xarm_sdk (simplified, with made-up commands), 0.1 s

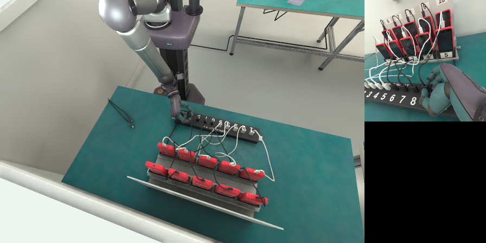R 435 272 45, 9 80 -59, 100 -9 4, 0, tips 18 36 106, 19 55 108, 6 45 63, -11 43 55, -22 42 50. Base. Camera 796 372 754, -42 -18 -89, -28 96 -6
arm.set_servo_cartesian([434.6, 272.1, 45.2, 176.4, -53.4, 87.7])
arm.set_gripper_position(0)
arm.move_thumb(17.8, 36.1, 106.3)
arm.move_index(18.7, 54.6, 108.4)
arm.move_middle(6.4, 45.1, 62.9)
arm.move_ring(-10.5, 43.4, 55.3)
arm.move_little(-21.9, 42.2, 50.0)
base.move(0.0, 0.0, 0.0)

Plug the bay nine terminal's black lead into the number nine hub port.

arm.set_servo_cartesian([434.3, 270.7, 39.0, 179.2, -55.5, 81.4])
arm.set_gripper_position(2)
arm.move_thumb(20.2, 54.5, 95.2)
arm.move_index(22.9, 37.1, 95.8)
arm.move_middle(6.4, 45.1, 63.0)
arm.move_ring(-10.8, 43.7, 55.1)
arm.move_little(-21.8, 42.3, 50.5)
